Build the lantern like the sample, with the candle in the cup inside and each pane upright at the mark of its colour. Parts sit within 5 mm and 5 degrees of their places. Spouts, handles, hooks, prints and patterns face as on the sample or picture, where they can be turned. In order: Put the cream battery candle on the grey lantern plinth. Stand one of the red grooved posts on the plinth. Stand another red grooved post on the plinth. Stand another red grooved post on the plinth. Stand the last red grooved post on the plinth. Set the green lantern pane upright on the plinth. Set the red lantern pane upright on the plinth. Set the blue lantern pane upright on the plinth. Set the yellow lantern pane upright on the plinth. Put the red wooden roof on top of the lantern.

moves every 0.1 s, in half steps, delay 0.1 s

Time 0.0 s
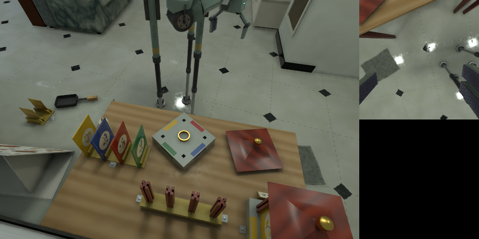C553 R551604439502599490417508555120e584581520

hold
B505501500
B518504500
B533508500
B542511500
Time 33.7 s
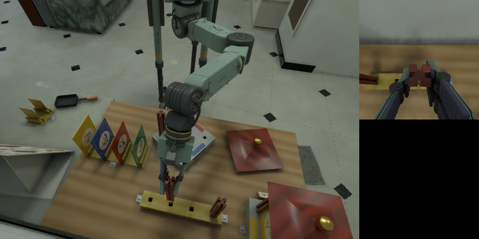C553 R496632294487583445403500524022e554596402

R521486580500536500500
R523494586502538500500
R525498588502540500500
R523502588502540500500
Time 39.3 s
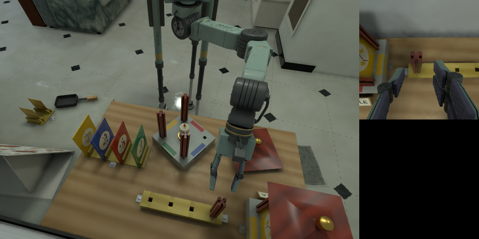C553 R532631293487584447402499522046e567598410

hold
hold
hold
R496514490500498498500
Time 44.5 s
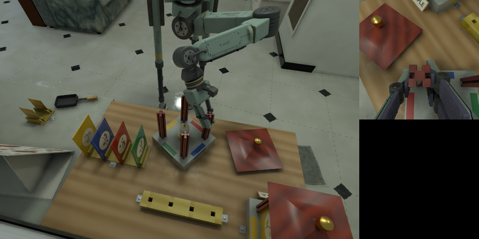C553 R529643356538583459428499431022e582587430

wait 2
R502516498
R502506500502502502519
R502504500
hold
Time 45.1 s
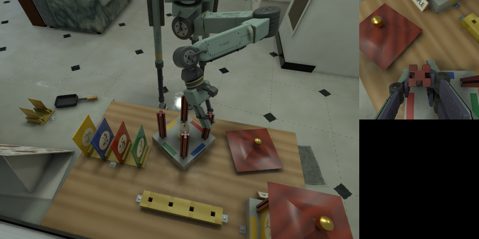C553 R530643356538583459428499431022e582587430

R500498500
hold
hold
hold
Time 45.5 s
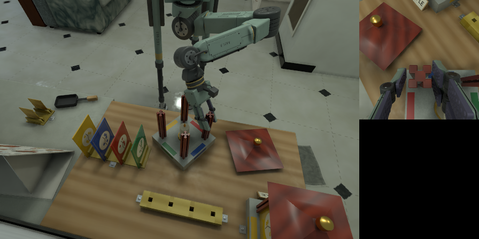C553 R530643356537583459427499431041e582587431

hold
R492482508
R482462518
R466438528
R454424531500502500487
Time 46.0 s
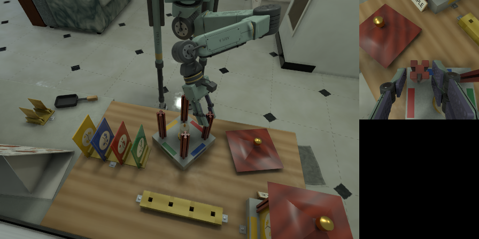C553 R527638359537583459427499431041e582585431

R436430515500510500500
R422448495502522500500
R418466481502532498500
R420476477502538500500
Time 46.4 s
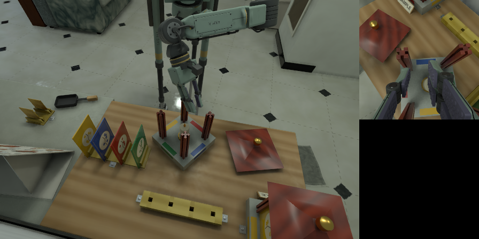C553 R513625360533584456420499440028e576578427

R426484477502538500500
R424488477502540500500
R422492477500540500500
R424496477500540500500e474518466
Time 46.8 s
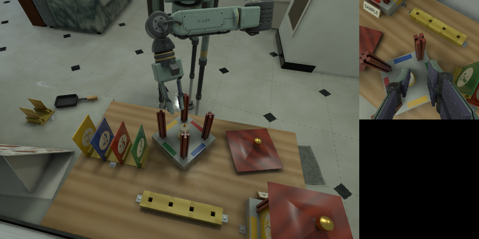C553 R496621355520584450406501465028e569577420

R424502477502540500500
R424508477502540500500
R426518479500540500500
R430532481500540500500
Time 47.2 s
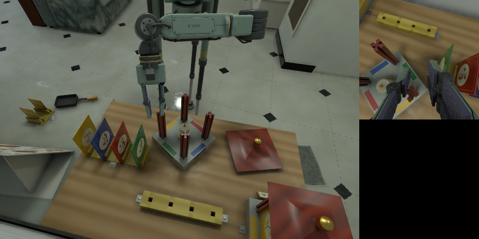C553 R480622350505585447400502494028e563581413

R438550483500538500500
R448562483500534500500
R466558482500520500500
R482546484500508500500
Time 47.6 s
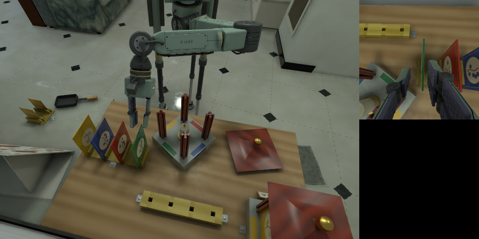C553 R467633346492585448402503520028e559588407

R492528490
R498510496500500502500
hold
hold
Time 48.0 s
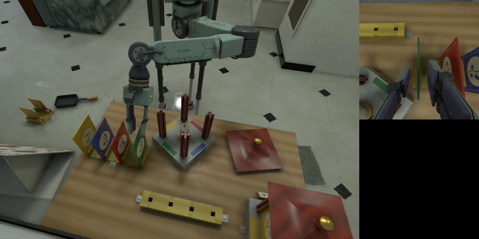C553 R466638344491585448402502521028e557592404

R500514492
R498528484
R496540478
R496544474500500500472
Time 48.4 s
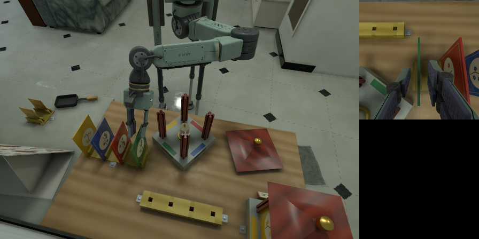C553 R466642342491585449402502521028e557593404

R496536478
R498526484
R498514492
hold
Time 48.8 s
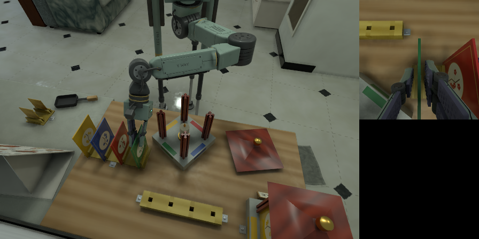C553 R465649337491585449402502521014e555597402

hold
hold
hold
hold
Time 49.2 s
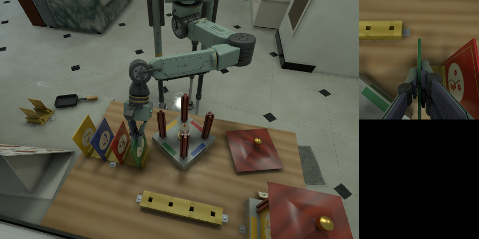C553 R465649337490585449402502521003e555598402

R500482500
R500460500
R504432500
R508416502500496500500
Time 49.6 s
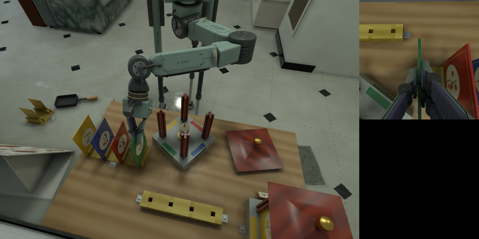C553 R465643337490585449402502521003e555596402

R514414504500484500500
R520424506500474500500
R522434506500466500500
R524440504500464500500
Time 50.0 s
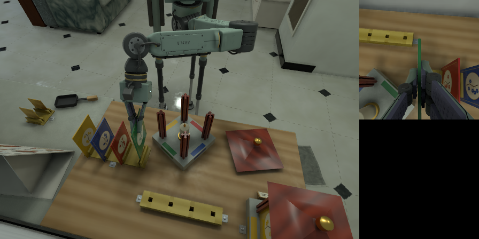C553 R468626338497585448400501508003e554587404

R524442504500464500500
R526444506500462500500
R528446506500464500500
R530448508500464500500
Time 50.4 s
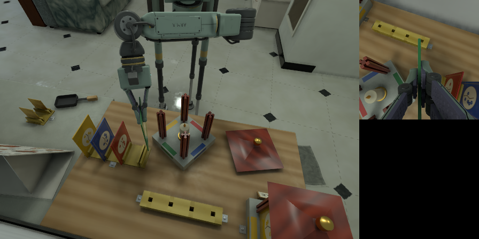C553 R473615339509585448401501484003e550577406

R534448508500464500500
R536450508500464500500
R542454509500462500500
R546460511500462500500
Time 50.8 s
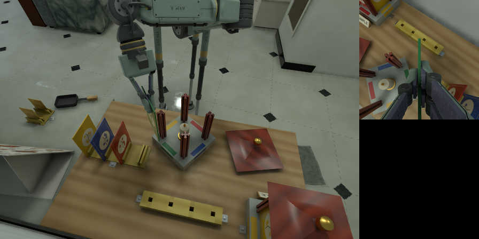C553 R481603341523585453410500456003e547570408

R548466511500464500500
R550470511500468500500e504486512
R550480511500476500500
R544494509500486500500
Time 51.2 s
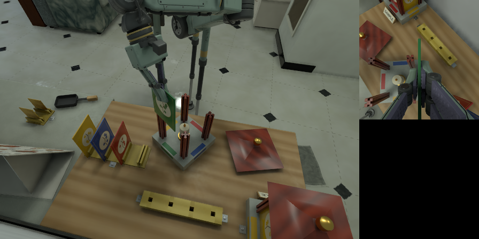C553 R491596344534585460424500435003e547565411

R530514508500492500500
R514528504
R504524500
hold
